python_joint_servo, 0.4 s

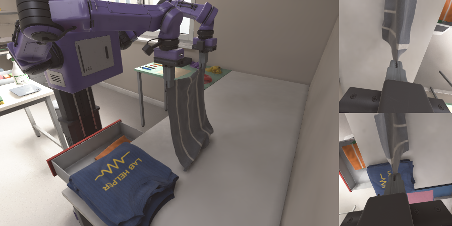R joints 122 18 68 79 -27 -103 4, 535 -51 1164, 1 1 -100, 99 -13 1, 3. L joints 129 34 54 81 -26 -102 -30, 568 212 1164, 1 0 -100, -99 13 -1, 3. Torso joints 825. Base. Camera 843 -617 1416, -41 76 -50, 88 48 0
right.servo_j([2.122, 0.315, 1.194, 1.385, -0.469, -1.798, 0.067])
right.gripper.move(0.003)
left.servo_j([2.247, 0.587, 0.947, 1.411, -0.451, -1.777, -0.527])
left.gripper.move(0.003)
torso.move(0.825)
base.move(0.000, 0.000, 0.000)

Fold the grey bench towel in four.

right.servo_j([2.141, 0.391, 1.160, 1.672, -0.567, -1.632, 0.153])
right.gripper.move(0.000)
left.servo_j([2.302, 0.749, 0.892, 1.731, -0.583, -1.651, -0.451])
left.gripper.move(0.001)
